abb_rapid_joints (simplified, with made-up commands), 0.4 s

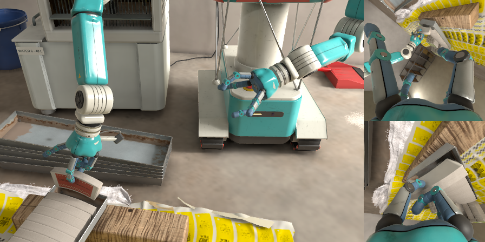R joints 71 59 -95 57 68 -38 53, 549 -536 182, 14 -30 -94, 95 -23 22, 18, tips 0 -6 124, -17 0 79, 0 25 125, -97 0 108. L joints 33 -1 -36 89 -137 36 126, 440 -149 340, 31 -87 -37, 2 40 -92, 71, tips 0 43 123, 93 0 111, 0 -42 123, -94 0 110. Torso joints 24. Camera 1181 -248 767, -83 -3 -55, -3 100 0
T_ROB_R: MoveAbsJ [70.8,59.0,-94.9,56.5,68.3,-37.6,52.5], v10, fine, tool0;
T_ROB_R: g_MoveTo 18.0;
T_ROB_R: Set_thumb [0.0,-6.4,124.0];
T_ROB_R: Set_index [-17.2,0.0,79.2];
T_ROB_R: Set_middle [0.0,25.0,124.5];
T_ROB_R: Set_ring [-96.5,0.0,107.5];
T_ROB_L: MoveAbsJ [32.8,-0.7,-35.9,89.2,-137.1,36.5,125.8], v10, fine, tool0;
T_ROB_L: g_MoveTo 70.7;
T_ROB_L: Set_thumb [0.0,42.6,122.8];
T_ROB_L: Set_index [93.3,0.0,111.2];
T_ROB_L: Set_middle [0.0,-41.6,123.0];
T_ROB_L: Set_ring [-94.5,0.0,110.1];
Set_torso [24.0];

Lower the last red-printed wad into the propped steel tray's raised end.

T_ROB_R: MoveAbsJ [67.2,50.8,-92.6,42.4,73.2,-34.2,44.1], v150, fine, tool0;
T_ROB_R: g_MoveTo 2.6;
T_ROB_R: Set_thumb [0.0,1.6,119.4];
T_ROB_R: Set_index [-17.2,0.0,79.1];
T_ROB_R: Set_middle [0.0,11.6,119.8];
T_ROB_R: Set_ring [-96.9,0.0,107.2];
T_ROB_L: MoveAbsJ [32.8,-0.7,-35.9,89.2,-137.0,36.4,125.8], v10, fine, tool0;
T_ROB_L: g_MoveTo 71.4;
T_ROB_L: Set_thumb [0.0,42.4,122.9];
T_ROB_L: Set_index [96.4,0.0,108.1];
T_ROB_L: Set_middle [0.0,-41.4,123.0];
T_ROB_L: Set_ring [-96.7,0.0,108.0];
